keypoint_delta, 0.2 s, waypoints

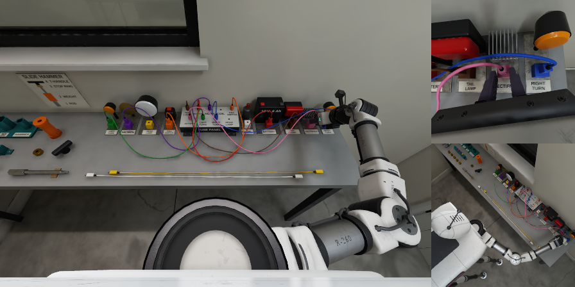R 449 590 538, -9 82 56, 98 -1 18, 24. Base. Head 0 55. Camera 1445, 0 82 57, 100 0 0

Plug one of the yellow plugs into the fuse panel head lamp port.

R500485490500500500500500500 B500499500 E499500
